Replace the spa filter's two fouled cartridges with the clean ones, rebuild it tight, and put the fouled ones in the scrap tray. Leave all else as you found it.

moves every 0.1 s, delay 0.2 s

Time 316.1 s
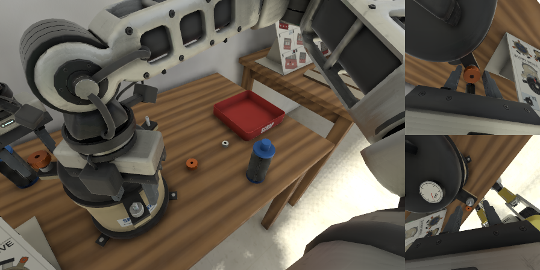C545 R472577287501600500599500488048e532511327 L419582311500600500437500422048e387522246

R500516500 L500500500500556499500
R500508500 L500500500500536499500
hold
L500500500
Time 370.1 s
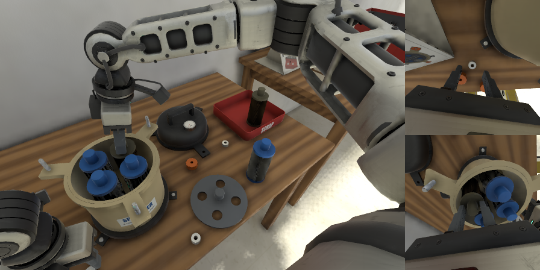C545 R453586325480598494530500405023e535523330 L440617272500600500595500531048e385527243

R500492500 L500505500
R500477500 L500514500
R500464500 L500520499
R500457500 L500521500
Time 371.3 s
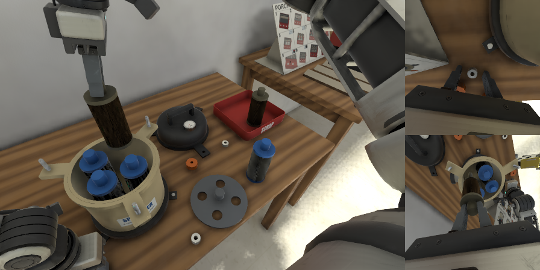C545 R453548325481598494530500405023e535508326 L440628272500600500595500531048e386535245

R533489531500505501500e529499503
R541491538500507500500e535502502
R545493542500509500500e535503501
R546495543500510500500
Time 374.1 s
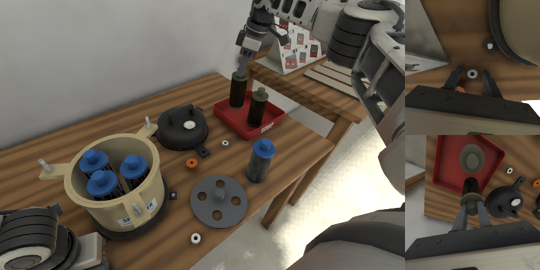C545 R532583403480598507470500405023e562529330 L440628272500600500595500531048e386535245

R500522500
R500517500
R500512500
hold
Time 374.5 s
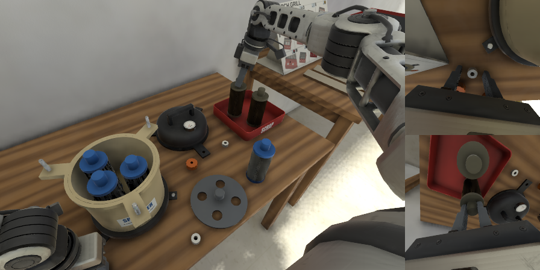C545 R532593403480598506470500405023e562533330 L440628272500600500595500531048e386535245

R500502500
hold
hold
R500501500499500500525
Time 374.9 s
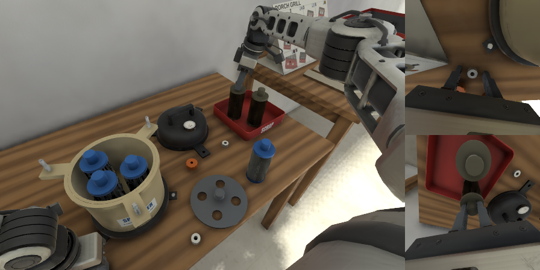C545 R531595403480598507470500405023e561535330 L440628272500600500595500531048e386535245

hold
hold
hold
R500493500
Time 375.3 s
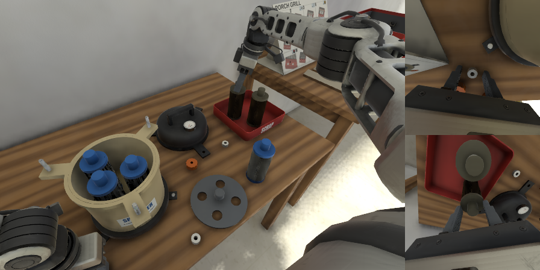C545 R531595403480598506470500405048e560535330 L440628272500600500595500531048e386535245

R500482500
R501474494
R503474483500500498500
R506475471499500496500
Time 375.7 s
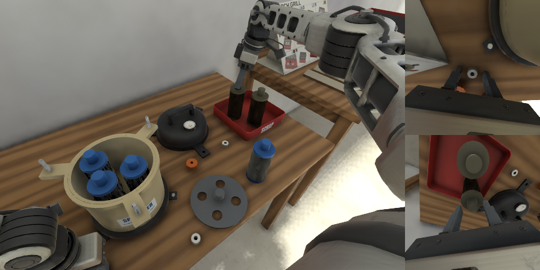C545 R531590403480598506470500405048e561534330 L440628272500600500595500531048e386535245

R508474461498500496500
R509474453498500495500
R509476446498500494500e540487478
R509479442498500494500
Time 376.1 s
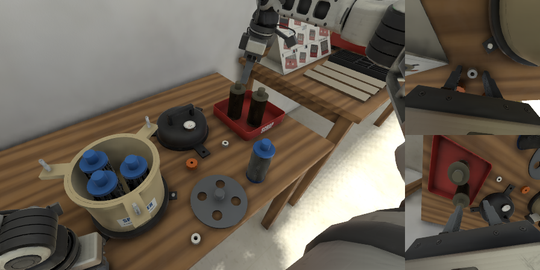C545 R534579389485599505470500405048e576527325 L440628272500600500595500531048e386535245

R508487439497500494500
R507497437497500494500
R506506437497500494500
R505512439497500495500
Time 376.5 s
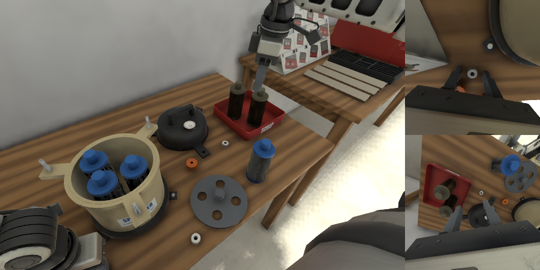C545 R537572368493600503470501405048e592524315 L440628272500600500595500531048e386535245

R504516444
R503518452
R502518468
R500515483
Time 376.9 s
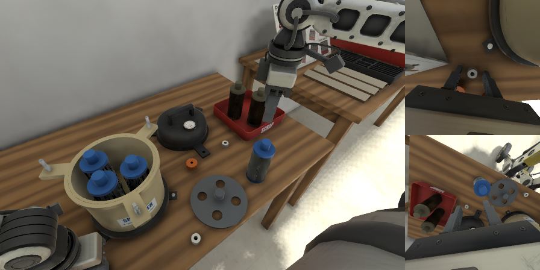C545 R539578339500600501470501405048e602528306 L440628272500600500595500531048e386535245

R500509494
hold
hold
hold
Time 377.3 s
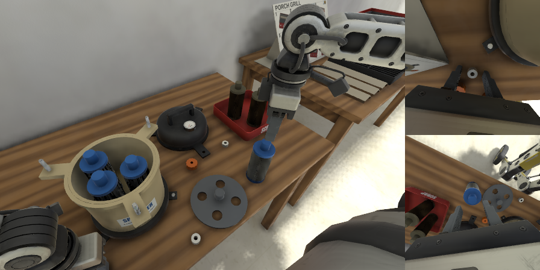C545 R539583333500600500470500405048e605530303 L440628272500600500595500531048e386535245

R499511500
R499522500
R500527500
R500526500
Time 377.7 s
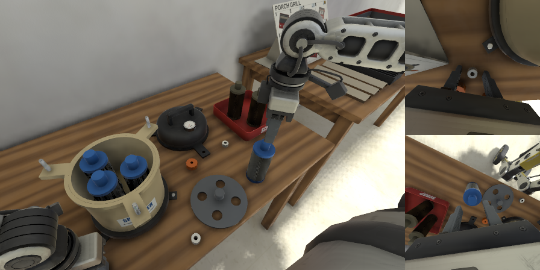C545 R539586333500600500470500405048e605531303 L440628272500600500595500531048e386535245

R500521500
R500514500
R500506500
R500502500
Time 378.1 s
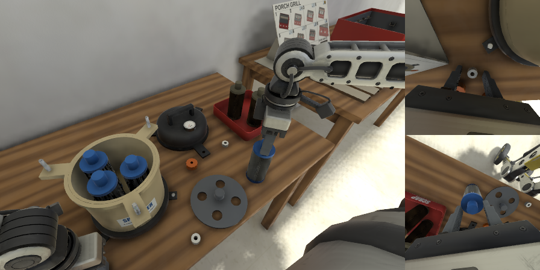C545 R539596333500600500470500405048e605532303 L440628272500600500595500531048e386535245

hold
hold
R500500500500500500460
R500499500500500500460
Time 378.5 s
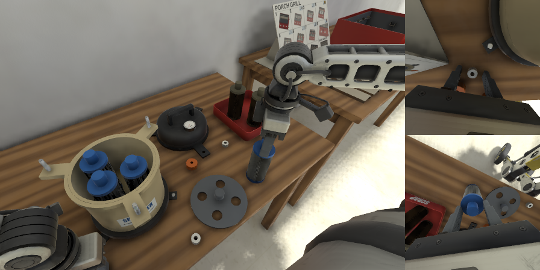C545 R539597333500600500470500405048e605532303 L440628272500600500595500531048e386535245

R500500500500500500470
hold
R499498500
R496489500
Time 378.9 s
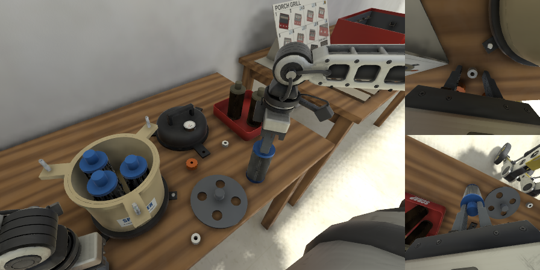C545 R539597333500600500470500405023e605532303 L440628272500600500595500531048e386535245

R490477500
R478466501e485487515
R468460501e475482524
R461456501e468477527
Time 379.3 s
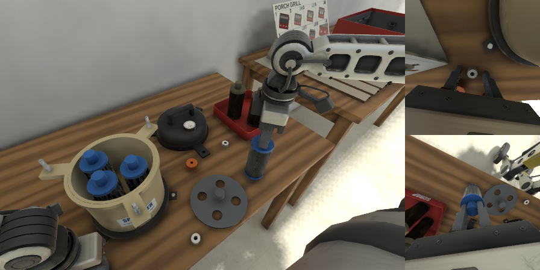C545 R537592333500600500470500405023e604531305 L440628272500600500595500531048e386535245

R459455500e465478526
R459453500e463476523
R459453498e462474519
R459453497e460472515
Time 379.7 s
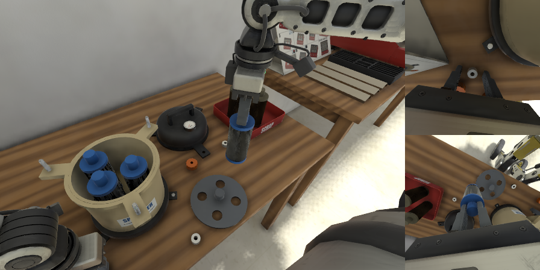C545 R520571333500600500470500405023e592523315 L440628272500600500595500531048e386535245

R458454495
R454459494
R450467492
R445477491
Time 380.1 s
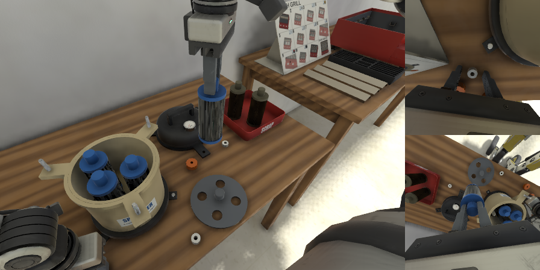C545 R502551332500600500470500405023e574511322 L440628272500600500595500531048e386535245

R441485491
R439493491e441487497
R440497491
R445501493
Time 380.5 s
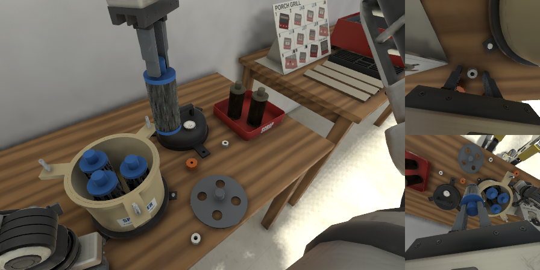C545 R478542328500600499470500405023e551503325 L440628272500600500595500531048e386535245

R454505494
R470510497
R485512499
R495508501
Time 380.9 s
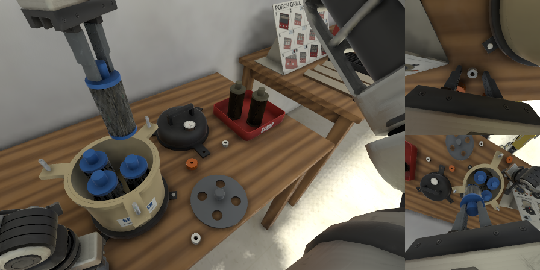C545 R458542325500600499470500405023e528501322 L440628272500600500595500531048e386535245

R499503500
hold
hold
R501506501
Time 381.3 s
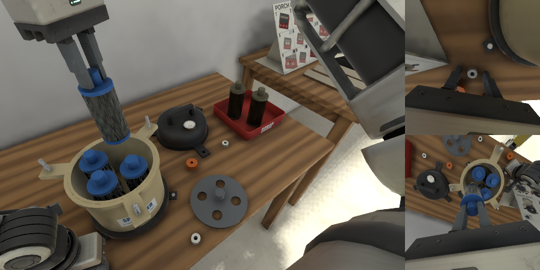C545 R453546325500600500470500405023e525502321 L440628272500600500595500531048e386535245

R501514501
R500523501
R500529500
R500533500
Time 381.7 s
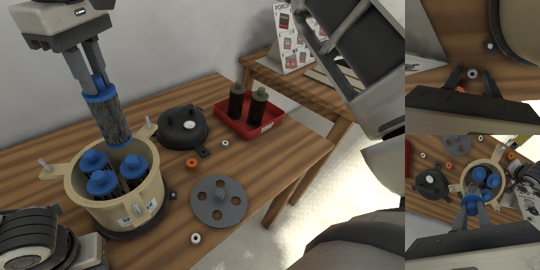C545 R454550325500600500470500405023e525503322 L440628272500600500595500531048e386535245

R500533500
R500532500
R500532500
R500533499
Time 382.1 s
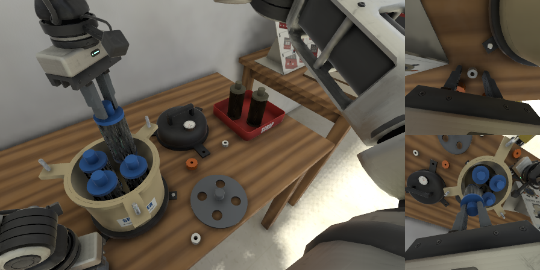C545 R453564325500600500470500405023e526509325 L440628272500600500595500531048e386535245

R500533500
R501531500e500512503
R501529500e499510502
R500522500
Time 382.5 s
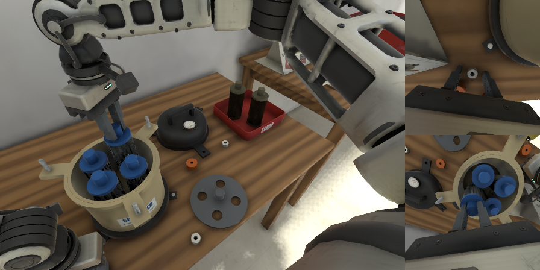C545 R453578325500600500470500405023e526516326 L440628272500600500595500531048e386535245

R500515500
R500507500
hold
hold
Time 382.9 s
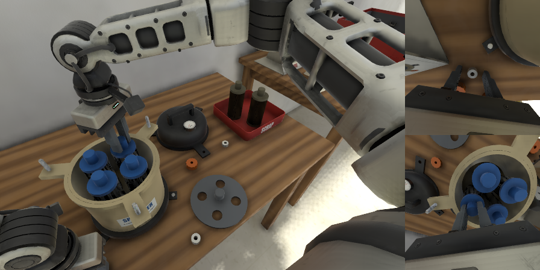C545 R454587325500600500470500405023e525520327 L440628272500600500595500531048e386535245

R500500500500499500525
hold
hold
hold
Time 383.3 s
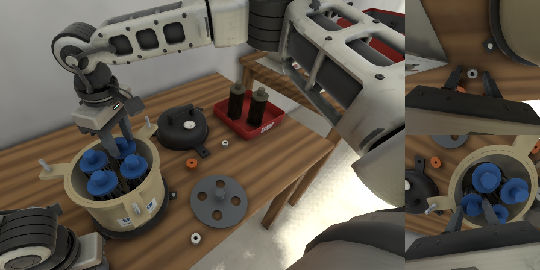C545 R454587325500600500471500404048e525520327 L440628272500600500595500531048e386535245

R500494500
R500482500
R503474500500498500500
R511474499500494500500
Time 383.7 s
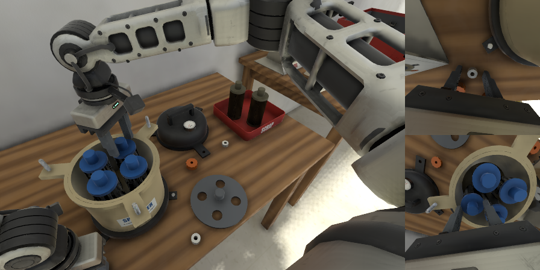C545 R454585325500600500471500404048e525520327 L440628272500600500595500531048e386535245

R523482497500490500500
R536490494500486500500
R547502492500482500500
R552514491500480500500
